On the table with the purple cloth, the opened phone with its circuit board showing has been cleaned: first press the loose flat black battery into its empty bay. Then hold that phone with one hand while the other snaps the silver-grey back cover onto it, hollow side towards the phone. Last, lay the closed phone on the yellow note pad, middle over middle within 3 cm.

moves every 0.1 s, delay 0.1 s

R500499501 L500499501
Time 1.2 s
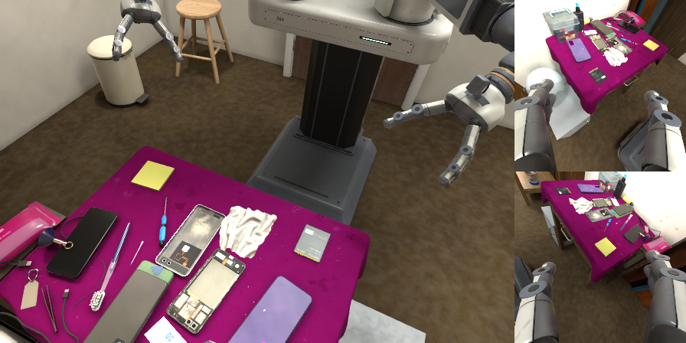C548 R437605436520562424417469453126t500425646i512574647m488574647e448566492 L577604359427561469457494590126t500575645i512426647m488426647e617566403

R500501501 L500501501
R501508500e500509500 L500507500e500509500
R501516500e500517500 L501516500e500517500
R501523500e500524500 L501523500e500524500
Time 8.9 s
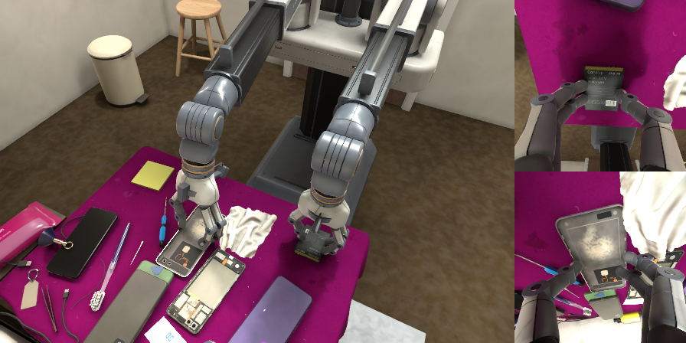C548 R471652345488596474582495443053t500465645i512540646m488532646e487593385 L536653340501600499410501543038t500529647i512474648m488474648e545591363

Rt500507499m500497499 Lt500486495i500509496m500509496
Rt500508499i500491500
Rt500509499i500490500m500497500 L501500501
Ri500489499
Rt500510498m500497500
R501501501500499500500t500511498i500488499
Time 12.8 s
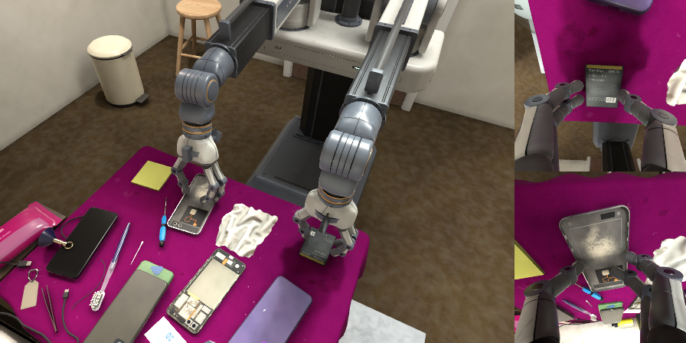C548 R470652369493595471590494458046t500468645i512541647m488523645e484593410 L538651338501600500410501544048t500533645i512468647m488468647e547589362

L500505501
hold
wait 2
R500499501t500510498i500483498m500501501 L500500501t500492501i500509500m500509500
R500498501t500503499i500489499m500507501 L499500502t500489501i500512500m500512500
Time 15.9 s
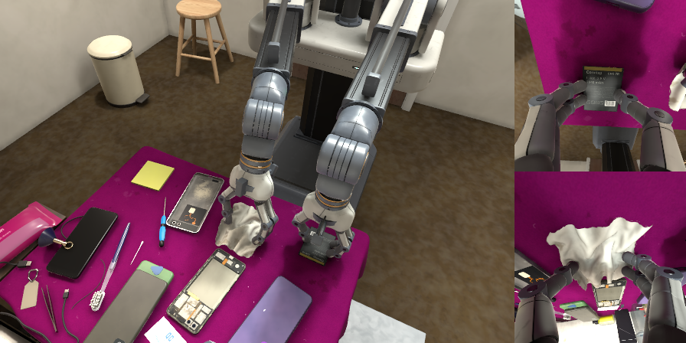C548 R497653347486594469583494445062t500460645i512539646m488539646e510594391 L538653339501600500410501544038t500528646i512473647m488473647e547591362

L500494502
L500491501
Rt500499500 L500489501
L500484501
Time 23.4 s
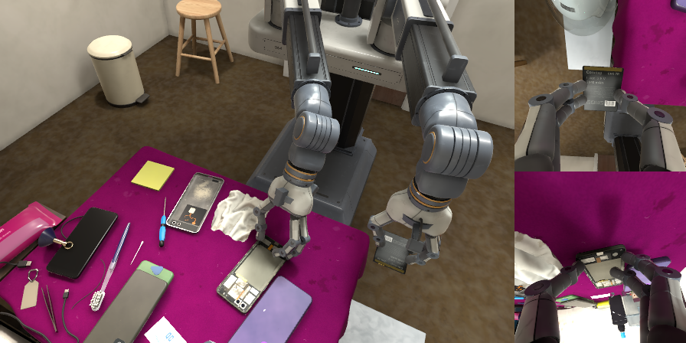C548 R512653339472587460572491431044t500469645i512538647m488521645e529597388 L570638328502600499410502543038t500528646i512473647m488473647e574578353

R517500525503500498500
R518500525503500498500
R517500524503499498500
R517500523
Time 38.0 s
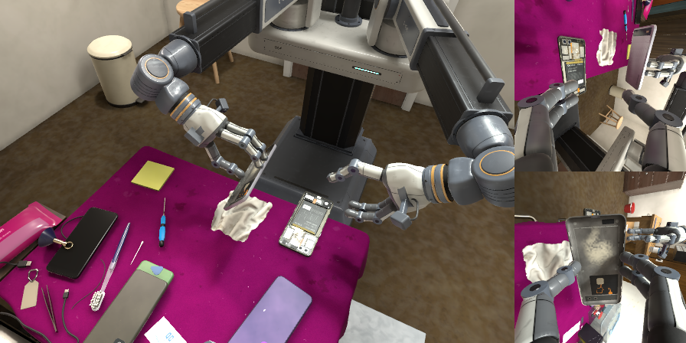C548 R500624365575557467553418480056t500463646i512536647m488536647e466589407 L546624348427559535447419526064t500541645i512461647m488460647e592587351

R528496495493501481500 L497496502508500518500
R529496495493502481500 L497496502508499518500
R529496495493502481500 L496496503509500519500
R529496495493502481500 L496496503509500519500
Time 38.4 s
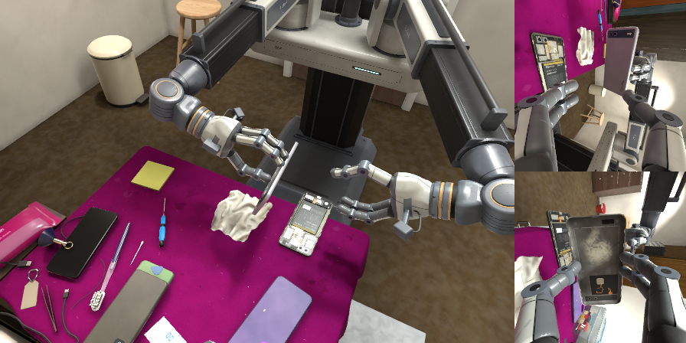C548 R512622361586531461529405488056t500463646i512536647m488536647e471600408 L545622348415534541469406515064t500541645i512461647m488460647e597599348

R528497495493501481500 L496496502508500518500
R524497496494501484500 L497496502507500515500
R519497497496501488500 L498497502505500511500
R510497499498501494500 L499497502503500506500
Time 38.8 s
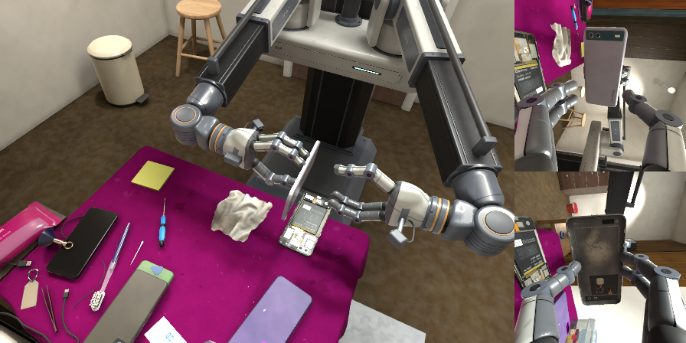C548 R523620359590505457504400498056t500463646i512536647m488536647e478612408 L543620349410507543493400503064t500541645i512461647m488460647e598611347

hold
hold
hold
hold
L496499503
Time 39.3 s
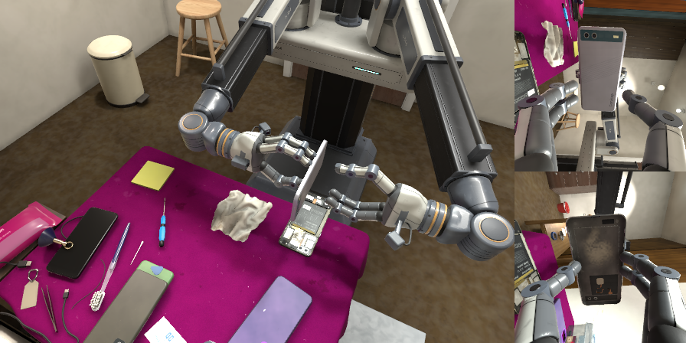C548 R525620358590499456499400499056t500463646i512536647m488536647e480614408 L543620349410501544499400500064t500541645i512461647m488460647e598614347

L491499506
L486500509500500501500
L483500510
L484500509
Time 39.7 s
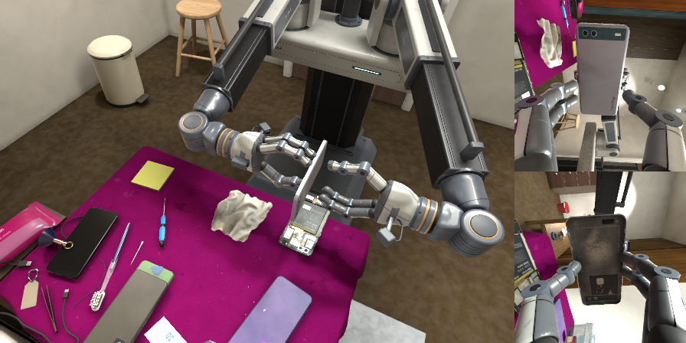C548 R525620358590499456499400499056t500463646i512536647m488536647e480614407 L539620351410501544499400500064t500541645i512461647m488460647e596614349

L488499507
L492499505
L495499503
hold
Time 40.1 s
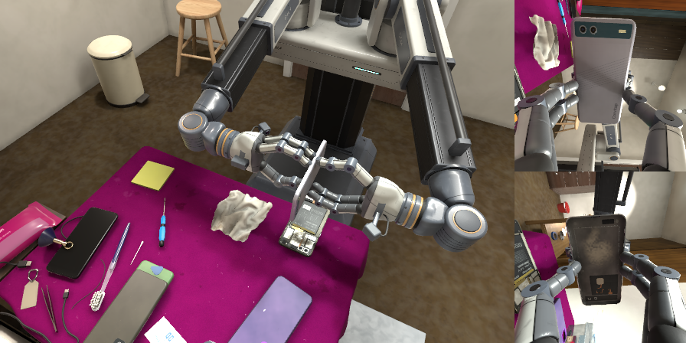C548 R525620358590500456499400499056t500463646i512536647m488536647e480614408 L534620354410501543499400500064t500541645i512461646m488460647e591615352

L498499502i500499500
hold
hold
Lt500495500i500505500m500505500
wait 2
Lt500495500i500500501m500505500
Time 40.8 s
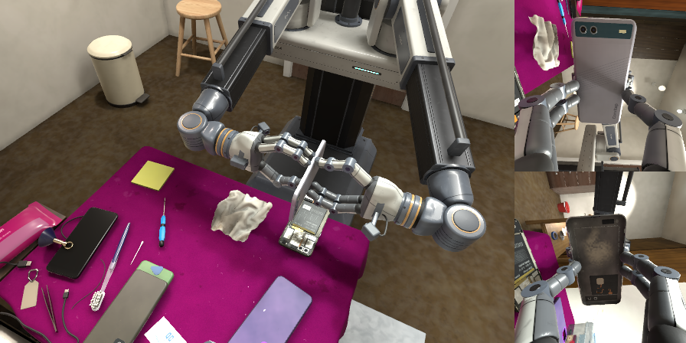C548 R525620358590500456499400499056t500463646i512536647m488536647e480614408 L534620354410501543499400500060t500540645i512462646m488462647e591615352

R503499500 Lt500495500m500501500
Lt500495500
Lt500497500i500503500m500503500
Lt500491499i500509499m500509499
Lt500485497i500514498m500514498
Lt500484497
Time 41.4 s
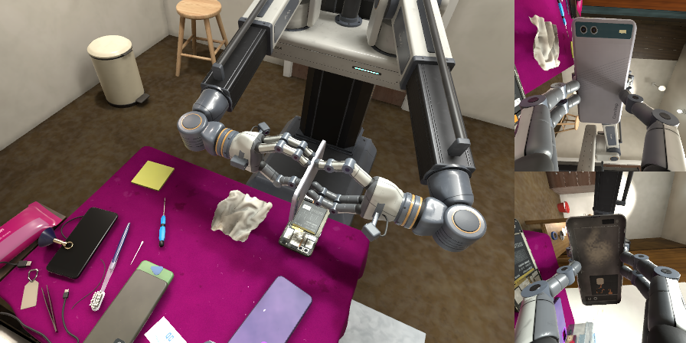C548 R525620358590499456499400499056t500463646i512536647m488536647e480615408 L534620353410501543499400500056t500536645i512463647m488463647e591615352

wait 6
L501498501
L503498500
hold
hold
hold
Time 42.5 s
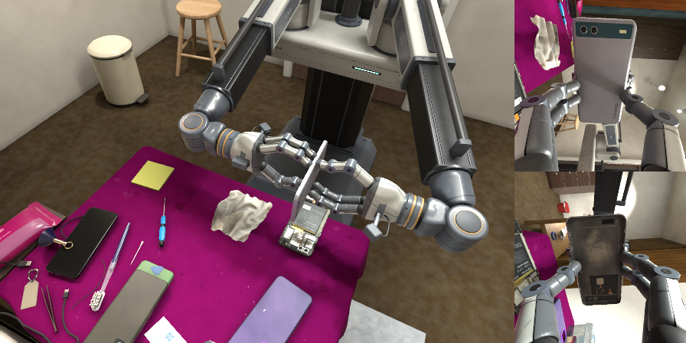C548 R525620358590499456499400499056t500463645i512536647m488536647e481615407 L535620353410501543499400500056t500536645i512463647m488463647e592615351

Rt500518496i500486497m500486497
Rt500509498i500494499m500494499
Rt500498500i500503500m500503500
Rt500494500i500506500m500506500
Rt500492500i500506500m500506500
Rt500492500
Rt500494500i500502500
Rt500499500
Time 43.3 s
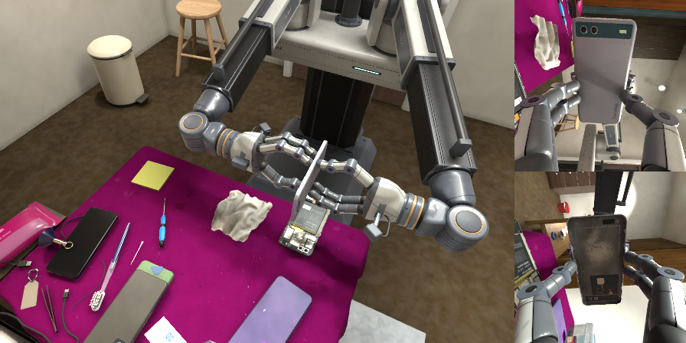C548 R525620358590499456499400499068t500456645i512542647m488542647e480615407 L535620353410501544499400500056t500536645i512463647m488463647e592615351

Rt500501500
Rt500502500
R499498502
R498498502
R497498503
R496499503
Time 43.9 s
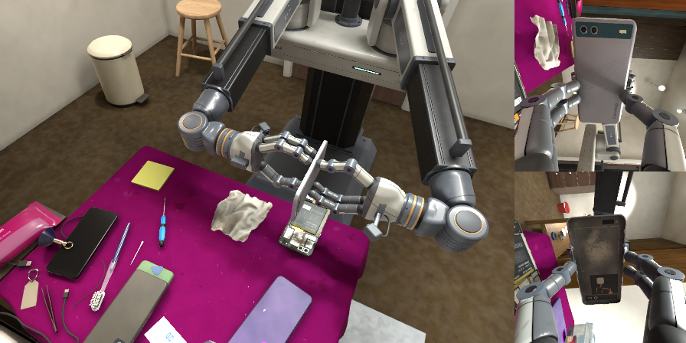C548 R525620358590499456499400499068t500456645i512542647m488542647e480614408 L535620353410501544499400500056t500536645i512463647m488463647e592615351

R493499504
R490499505
R484498508 L501499501499500498500
R478498511 L502500501497500495500
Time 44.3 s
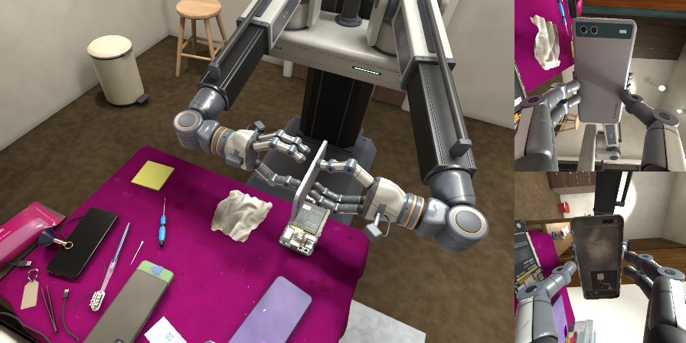C548 R522620360590499456499400499068t500456645i512542647m488542647e478615409 L535620353410501544499400500056t500536645i512463647m488463647e592615351

R482502513499502500500 L502501501495500491500
R496507514499505500500 L502503501494500486500
R509515518500509500500 L502504501493500483500
R515522525501513500500 L502504501492500483500
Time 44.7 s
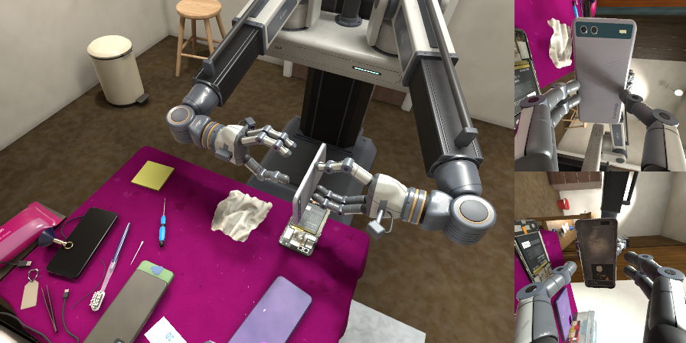C548 R518623366587499450499400500068t500456645i512542647m488542647e476617418 L536623353412521543481402509056t500536645i512463647m488463647e591606352

R515527532501515501500 L502504501491500483500
R512528536502514501500 L502504501492500483500
R509530536503512502500 L502504501492500483500
R506533532505510502500 L502504501492500483500
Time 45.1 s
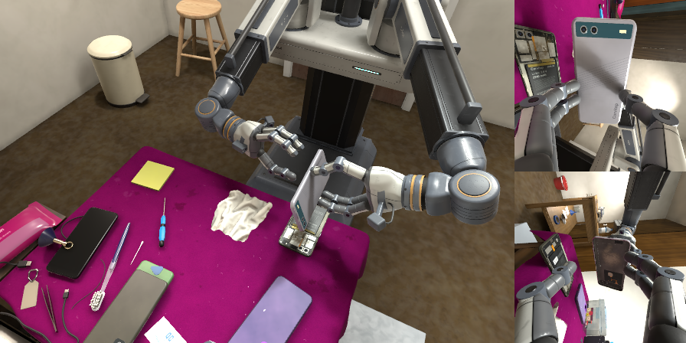C548 R523635379575502434500400497068t500456645i512542647m488542647e488625440 L537626353420546539459411520056t500536645i512463647m488463647e588596354

R503537520506507504500 L502504501492501483500
R500539501507505507500 L502504501492500482500
R499535487506504509500 L501505501492500482500
R498525481504504509500 L501505501492500483500
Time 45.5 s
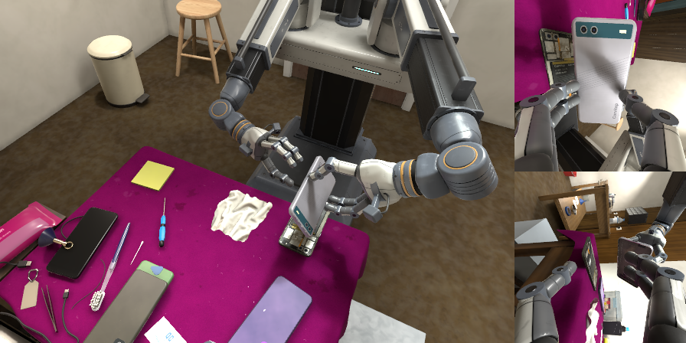C548 R523651381569513429507401489068t500456645i512542647m488542647e491632445 L538629353434568532439427530056t500536645i512463647m488463647e582587358

R498514485503502507500 L501505501491500483500
L501504501491500483500
R500500499 L501505501492500483500
L501505501492500483500
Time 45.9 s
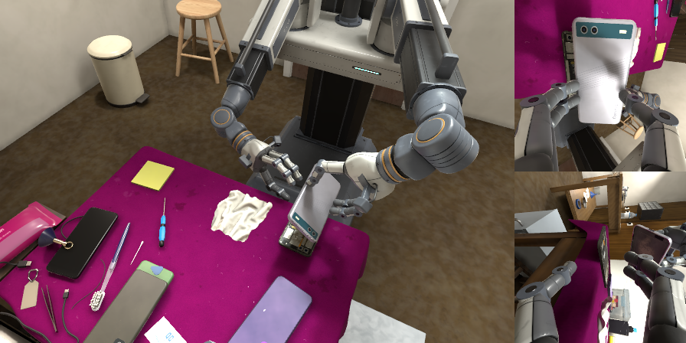C548 R523655377567519428513402486068t500456645i512542647m488542647e492632441 L539631353450583524425444537055t500536645i512463647m488463647e576582362

L501506502492500483500
L501506502492500483500
L500506502492500483500
L499507502492500483500
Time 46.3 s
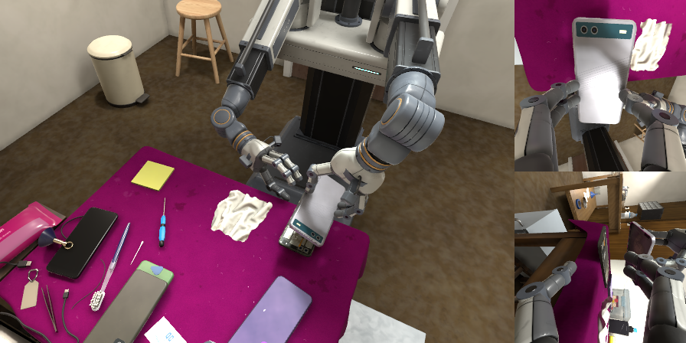C548 R523655377566519428513402486068t500456645i512542647m488542647e492632441 L540635353474596513414471542056t500536645i512463647m488463647e563578369

L498510503492500482500
L497513503492500482500
L494516504493500486500
L490519506495500491500
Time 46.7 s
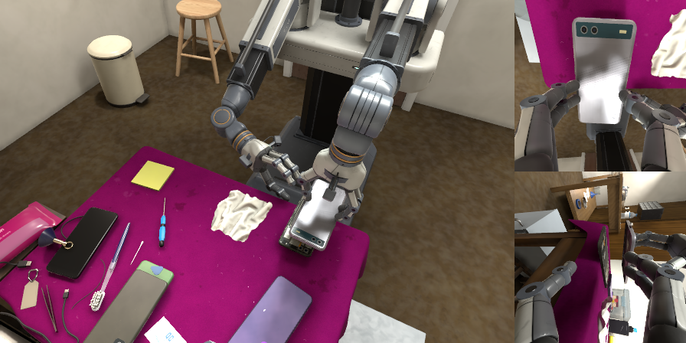C548 R523655377566519428513402486068t500456645i512542647m488542647e492632441 L539641353497600502410496544056t500536646i512463647m488463647e551581375

L488520507497500495500
L489516506
L493510504
hold
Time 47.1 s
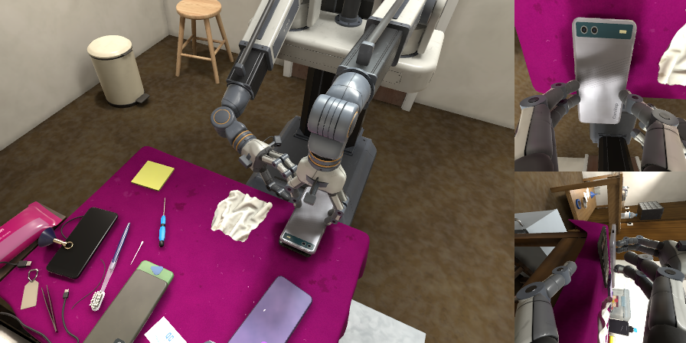C548 R523655377566519428513402486068t500456645i512542647m488542647e492632441 L535648355502600499410502544056t500536646i512463647m488463647e546586378

hold
hold
R503499500t500508500i500492500m500492500 L501500501
R506499498t500512500i500488500m500488500 L501501500501500501500
R510499497t500512500i500488500m500488500 L501502500501500502500
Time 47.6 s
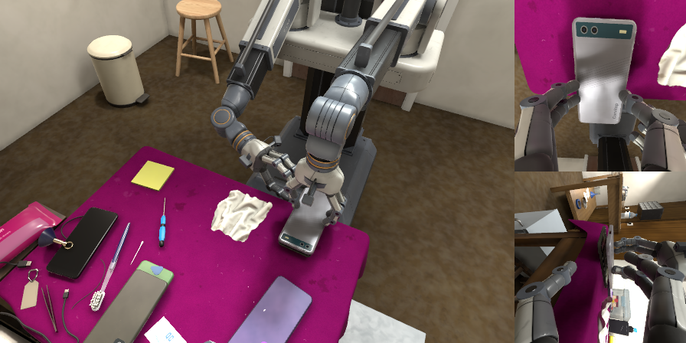C548 R523655377567519428513402486062t500460646i512539647m488539647e493632441 L535649356501600499410501544056t500536646i512463647m488463647e546588378

R511499496t500512500i500488500m500488500 L501502500501501502500
R512500495t500503499i500497499m500497499 L502502501501501502500
R513500495t500510498i500492498m500492498 L502501500501500502500
R513500495t500501500i500499500m500498500 L501500500
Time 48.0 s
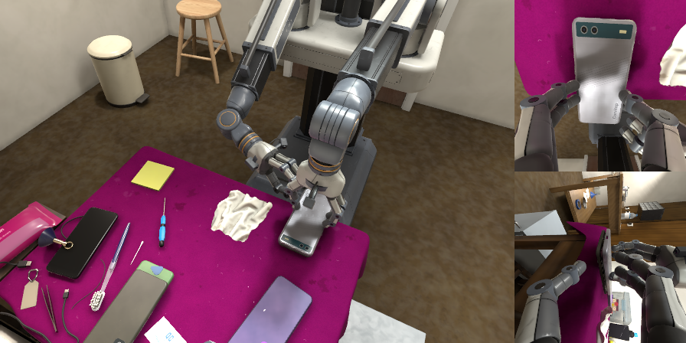C548 R527656375567519428513402486039t500471645i512528647m488528647e495633440 L535650356499600501411499545056t500536646i512463647m488463647e547588378

R512500496499501500500t500508498i500493499m500493499
R512500496t500500501i500499501m500499501
R512500496t500505499i500496499m500496499
R511500496t500498502i500501501m500501501
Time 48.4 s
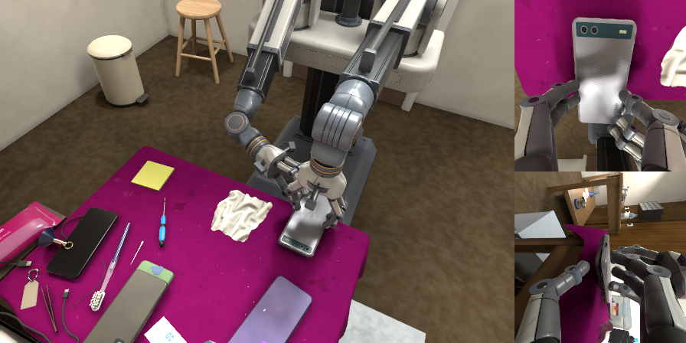C548 R532656372566519427513402486029t500477644i512523646m488523646e500633438 L535650355498600501410497544056t500536646i512463647m488463647e547589377

R508500497t500498501
Ri500502501
Rm500501500
hold
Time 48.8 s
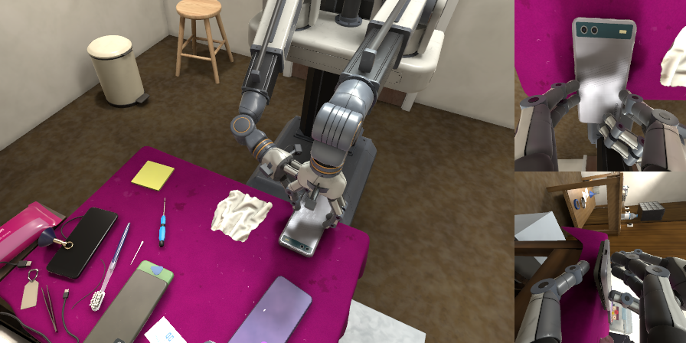C548 R535657371566519427513402486031t500475645i512524647m488524647e502634437 L535650355498600501410497544056t500536646i512463647m488463647e547589377

hold
L501500501
L500501501
L499501502
L497500502499500500500
L498499502499500499500
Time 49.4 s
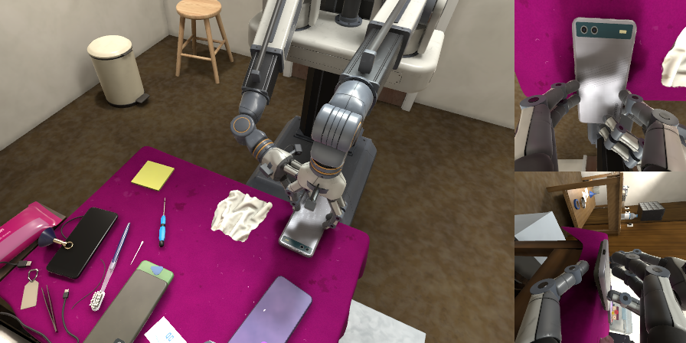C548 R535657371566519427513402486032t500475646i512524647m488524647e502634437 L535651356498600501410497544056t500536646i512463647m488463647e547589377

L499500501
L500500501499500498500
L500501501499500498500
L500501501499500498500
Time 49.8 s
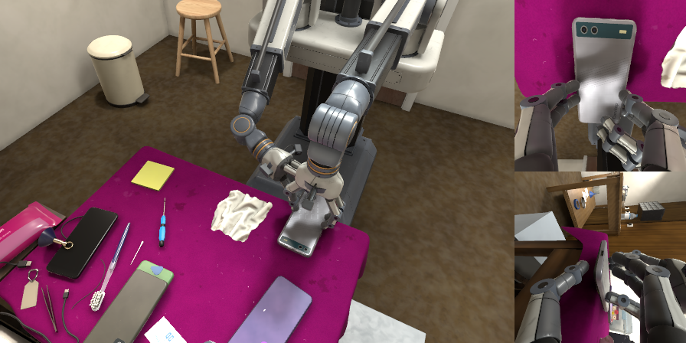C548 R535657371566519427513402486032t500475646i512524647m488524647e502634437 L535652356499600500410499544056t500536646i512463647m488463647e546590378

L500501501
hold
hold
Rt500505500i500495500m500495500
hold
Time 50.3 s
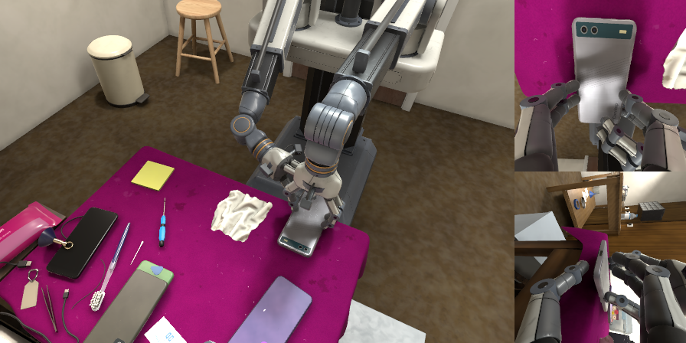C548 R535657371566519427513402486032t500475646i512524647m488524647e502634437 L534652356501600499410501544056t500536645i512463647m488463647e545590379

Rt500505500i500495500
Rt500505500i500495500m500495500
Rt500505500i500495500m500495500
Rt500505500i500495500m500495500
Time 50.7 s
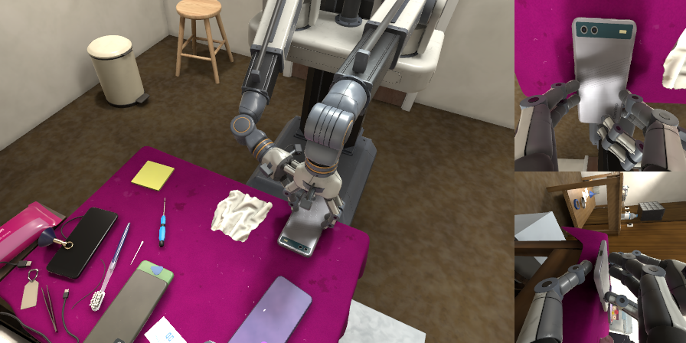C548 R535657371566519427513402486020t500481646i512518647m488519647e502634437 L534652356501600499410501544056t500536645i512463647m488463647e545590379

Rt500505500i500495500m500495500
Rt500505500i500495500m500495500
Rt500505500i500495500m500495500
Rt500505500i500495500m500495500
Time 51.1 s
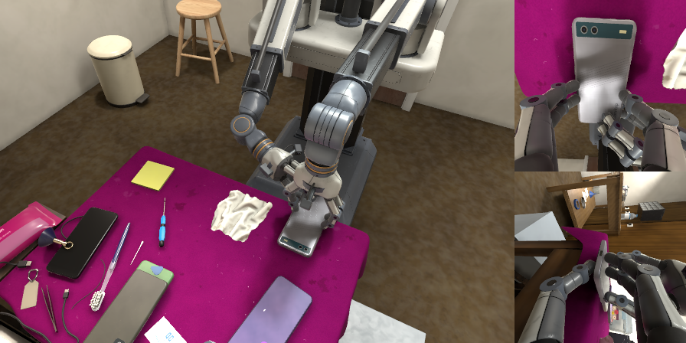C548 R535657371566519427513402486008t500487646i512513647m488513647e502634437 L534652356501600499410501544056t500536645i512463647m488463647e545590379

Rt500500499i500499500m500498500
Rt500503498i500497498m500498498
R501499500t500507497i500495498m500496498
Rt500510496i500493497m500494497
hold
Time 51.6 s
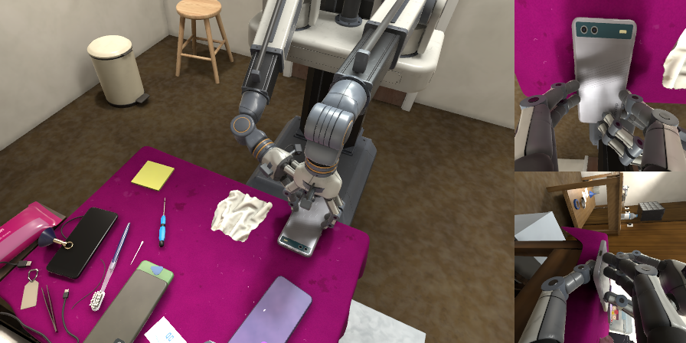C548 R535657371566519427513402486005t500488645i512511647m488511646e502634437 L534652356501600499410501544056t500536645i512463647m488463647e545590379

Rm500494498
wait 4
L500502501
L500503500
L500505500
L500508500
L500509501
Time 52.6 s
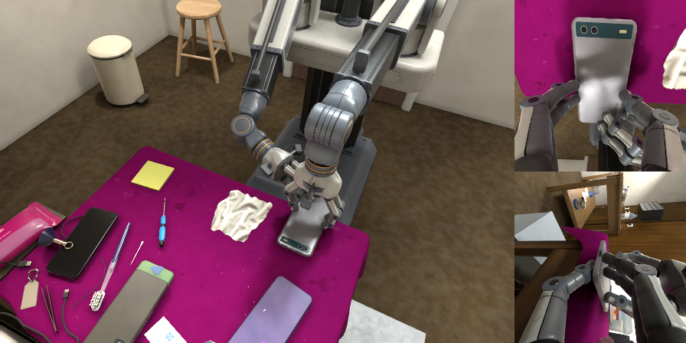C548 R535657371566519427513402486004t500489645i512510646m488510646e502634437 L534652356501600499410501544056t500536645i512463647m488463647e545590379

L501510501
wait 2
L500507500
L500504501
L500501501
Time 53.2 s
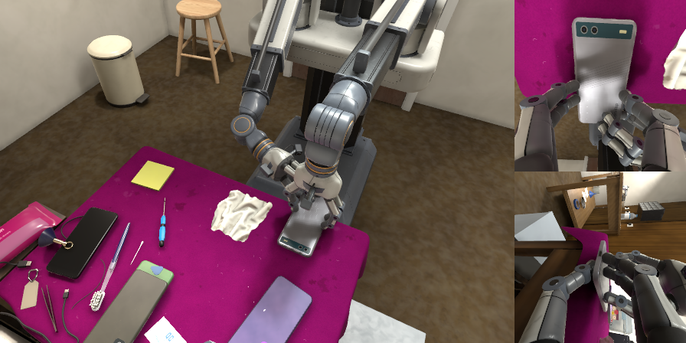C548 R535657371566519427513402486004t500489645i512510646m488510646e502634437 L534652356501600499410501544056t500536645i512463647m488463647e545590378

L500499501
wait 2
Rt500504498i500497499m500498499 Lt500487497i500512498m500512498
Rt500501500i500499500m500499500 Lt500496499i500503499m500504499
Rt500499500i500502500m500502500 Lt500507500i500494500m500494500
Rt500497500i500503500m500503500 Lt500511500i500491500m500491500
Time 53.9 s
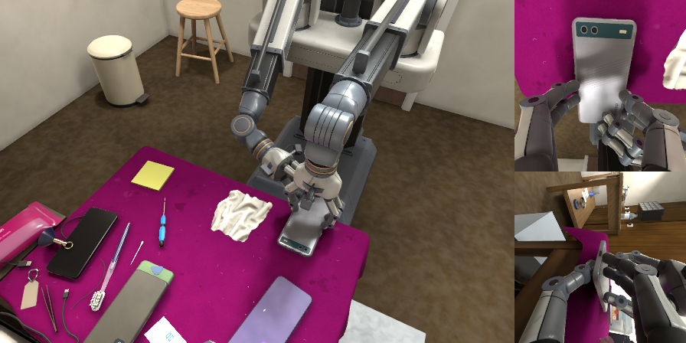C548 R535657371566519427513402486005t500488645i512510646m488511646e502634437 L534652356501600499410501544056t500536645i512463647m488463647e545590379

Rt500496500i500504500m500504500 Lt500513500i500490500m500490500
Rt500492500i500508500m500508500 Lt500511500i500494500
Rt500484500i500516500m500516500 Lt500505500i500498500m500498500
Rt500478500i500522500m500523500 Lt500501500
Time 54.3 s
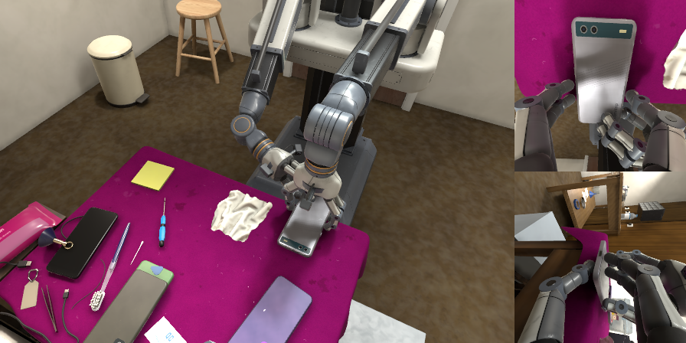C548 R535657371566519427513402486017t500482646i512516647m488516646e502634437 L534652356501600499410501544078t500549645i512454647m488454647e545590379

Rt500479500i500522500m500521500 Lt500498500
hold
Rm500507500
Ri500503500
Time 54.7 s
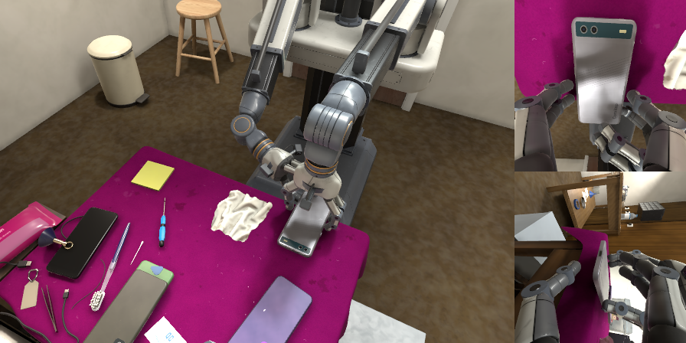C548 R535657371566519427513402486059t500461646i512537647m488537646e502634437 L534652356501600499410501544077t500548645i512454647m488454647e545590379

hold
Rm500501500
hold
L501498500
L501497500
L500496501
